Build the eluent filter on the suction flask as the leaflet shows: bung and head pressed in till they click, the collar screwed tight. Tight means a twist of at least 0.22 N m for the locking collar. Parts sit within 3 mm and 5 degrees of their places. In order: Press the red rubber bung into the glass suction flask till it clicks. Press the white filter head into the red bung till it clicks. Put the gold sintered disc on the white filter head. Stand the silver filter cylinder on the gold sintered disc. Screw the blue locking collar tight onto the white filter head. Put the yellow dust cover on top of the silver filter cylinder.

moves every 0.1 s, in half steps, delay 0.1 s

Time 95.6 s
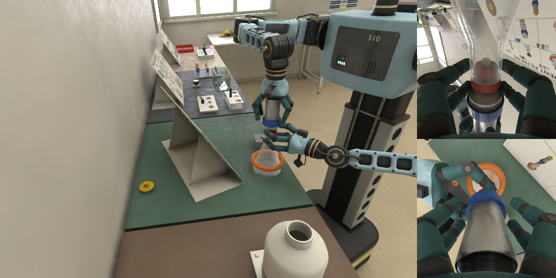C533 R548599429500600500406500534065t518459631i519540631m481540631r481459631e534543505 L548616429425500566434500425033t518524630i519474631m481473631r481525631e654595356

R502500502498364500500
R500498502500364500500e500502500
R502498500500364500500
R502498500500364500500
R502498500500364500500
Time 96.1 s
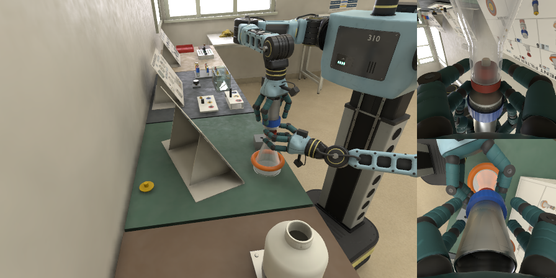C533 R548599429500600500414500448065t519460631i519540631m481540631r481460632e534544505 L548616429425500566434500425033t518524630i519474631m481473631r481525631e654595356

R502500502498364500500e500500500
R502500502500364500500
R502500502500362500500
R502498502500362502500
R502498502500364500500
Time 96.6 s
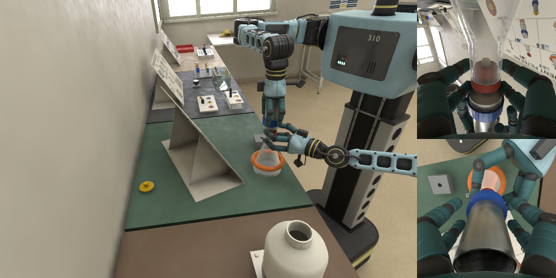C533 R548599429501600500496500400065t519460631i519540631m481540631r481460632e534545505 L548616429425500566434500425033t518524630i519474631m481473631r481525631e654595356

R502500502500364500500e500506498
R502500502500364500500
R502498500498364500500
R502498502498364502500e500502500
R502498502500364502500
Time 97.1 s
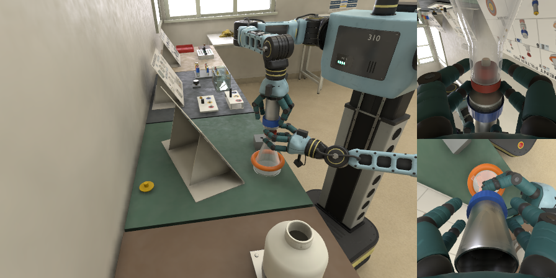C533 R548599429501600500586499450065t519460631i519540631m481540631r481460632e534546505 L548616429425500566434500425033t518524630i519474631m481473631r481525631e654595356

R502500502500362502500
R504500501500362500500e500500500
R504500499500370500500
R502498502500408500500
R502498502500450500500 Lt501485496i499526490m499523493r499477492
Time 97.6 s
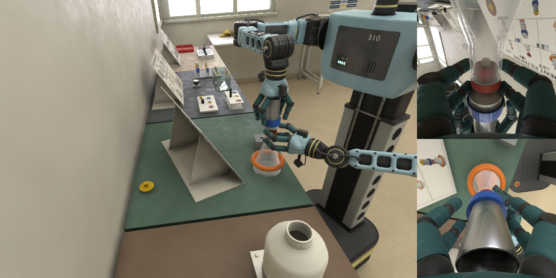C533 R548600429500600500590500544065t519460631i519540631m481540631r481460632e534547505 L548616429425500566434500425033t518524630i519474631m481473631r481525631e654595356

Li499526490m499523493r499477492
Li499526490m499523493r499477492
Li499526490m499523493r499477492
Li499526490m499523493r499477492
Rt500512500i500489500m500488500r500511500
Ri500488500
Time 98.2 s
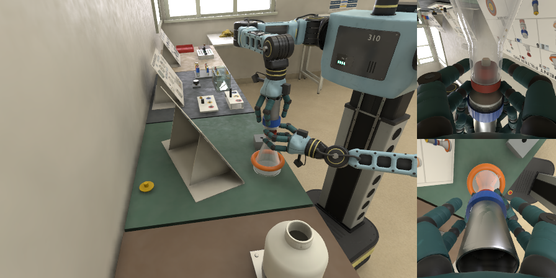C533 R548599429501600500578499563064t519460631i519540631m481540631r481460632e534547505 L548616429425500566434500425033t519524631i519474631m481473631r481525631e654595356

Rt500512500i500488500m500488500r500511500
Rt500501499i500499499m500499499r500502499
Rt500508498i500488497m500488497r500512497
Rt500516495i500476492m500475492r500525492
Rt500522493i500468488m500467488r500532488
Ri500469489m500468489
R502498502500524500500t499519494r500531489
